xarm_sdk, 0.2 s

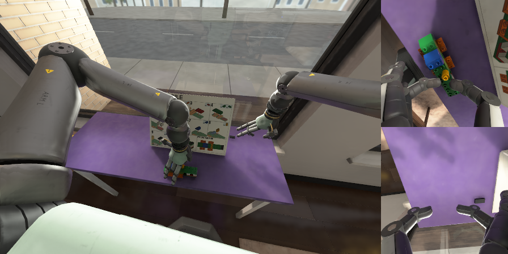R 613 -240 85, -1 0 -100, 0 100 0, 43, tips 0 -31 129, 23 102 129, 0 29 130, -23 102 129. L 384 111 64, -2 -1 -100, 90 -45 -1, 14, tips 0 18 128, 23 -83 143, 0 -14 130, -23 -83 143. Base. Camera 133 17 609, 66 15 -74, 21 -98 0
right.set_servo_cartesian([612.6, -239.9, 84.6, -180.0, -0.3, -179.9])
right.set_gripper_position(287)
right.move_thumb(0.0, -31.1, 128.8)
right.move_index(23.0, 102.4, 128.9)
right.move_middle(0.0, 29.1, 130.4)
right.move_ring(-23.0, 102.4, 129.3)
left.set_servo_cartesian([383.9, 110.8, 63.8, -179.4, 0.9, 63.6])
left.set_gripper_position(97)
left.move_thumb(0.0, 18.0, 128.4)
left.move_index(23.0, -82.9, 143.0)
left.move_middle(0.0, -14.1, 130.4)
left.move_ring(-23.0, -82.8, 143.0)
base.move(0.0, 0.0, 0.0)

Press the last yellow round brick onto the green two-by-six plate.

right.set_servo_cartesian([612.4, -239.9, 84.6, -179.9, -0.3, -179.9])
right.move_thumb(0.0, -31.0, 128.8)
right.move_index(23.0, 102.2, 129.2)
right.move_middle(0.0, 29.3, 130.3)
right.move_ring(-23.0, 102.3, 129.4)
left.set_servo_cartesian([383.8, 111.7, 67.7, -179.4, 0.8, 63.5])
left.set_gripper_position(95)
left.move_thumb(0.0, 16.7, 128.4)
left.move_index(23.0, -95.9, 134.0)
left.move_middle(0.0, -15.1, 130.4)
left.move_ring(-23.0, -95.8, 134.0)
base.move(0.0, -0.1, 0.0)
